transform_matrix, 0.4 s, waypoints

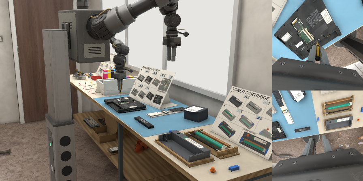R 449 -290 1242, 0 0 -100, 0 -100 0, 30. L 409 283 960, 0 0 -100, -79 -61 0, 14. Base. Camera -498 -1609 1457, 47 85 -24, 88 -48 0
right matrix: 1.000 -0.005 0.001 0.449 -0.005 -1.000 -0.001 -0.290 0.001 0.001 -1.000 1.242; gripper: 0.030
left matrix: 0.609 -0.793 -0.001 0.409 -0.793 -0.609 0.001 0.283 -0.001 0.000 -1.000 0.960; gripper: 0.014
base: 0.000 0.000 0.000

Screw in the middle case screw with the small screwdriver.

right matrix: 1.000 -0.005 0.001 0.449 -0.005 -1.000 -0.001 -0.291 0.001 0.001 -1.000 1.241
left matrix: 0.999 0.038 -0.001 0.409 0.038 -0.999 -0.002 0.281 -0.002 0.002 -1.000 0.959; gripper: 0.000
base: 0.000 0.000 -0.001
